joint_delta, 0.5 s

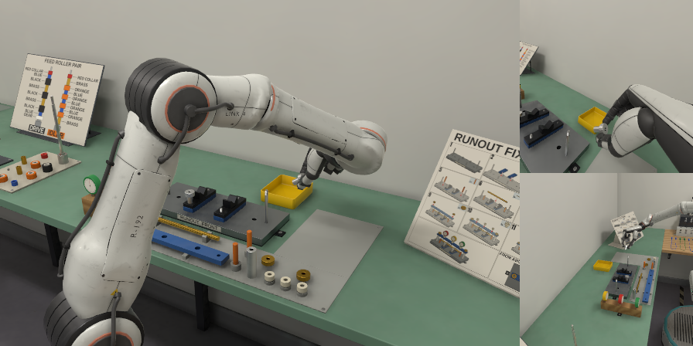R joints 25 19 99 54 67 -96, 693 -46 136, 16 50 -85, 91 27 33, 9, tips 22 46 176, 22 90 178, 9 64 90, -15 60 80, -31 59 73. Torso joints 373. Base. Camera -307 -487 651, 79 45 -42, 49 -87 0

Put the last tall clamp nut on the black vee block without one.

R474460537512493398491t501505499i501494499m500500500r500500499l501500500 B500500500
